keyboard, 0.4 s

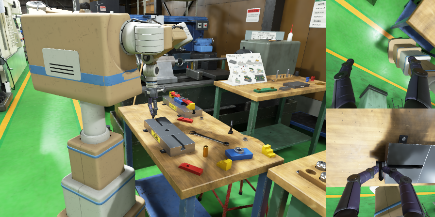R -48 458 1143, 4 100 -6, 42 -7 -90, 5, tips 0 -11 146, 0 11 146. L -487 280 1387, 0 100 0, 87 0 -49, 126, tips 0 75 146, 0 -74 147. Base. Camera 520, 0 35 94, 100 -1 0

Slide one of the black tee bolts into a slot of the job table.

R> d4 s9 x5 thumb 0 2 0 index 0 -3 -1
